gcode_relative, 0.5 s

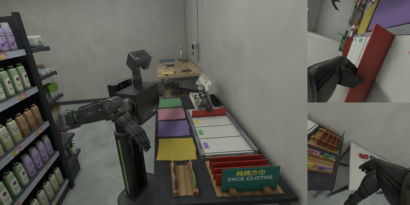R 358 -440 317, 0 0 -100, 100 0 0, 81, tips 13 -10 103, 18 89 104, 3 90 105, -11 90 102, -24 88 86. L 379 494 74, 43 3 -90, -31 94 -11, 0, tips 13 -36 104, 14 -50 107, 2 -49 106, -10 -59 103, -23 -65 91. Base. Camera 820 -987 782, -52 77 -37, 85 52 -10

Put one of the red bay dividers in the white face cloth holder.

T2 G91 G1 X0.2 Y0.1 Z-3.1 A0.0 B0.0 C0.0 S0.0
